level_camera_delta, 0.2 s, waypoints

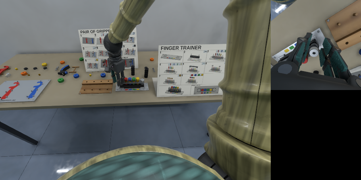R -104 432 501, -1 100 1, -71 -1 71, 31. Base. Head -17 46. Camera 512, 0 72 70, 100 0 0

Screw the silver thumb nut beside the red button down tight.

R502500498500487499490 B500500500
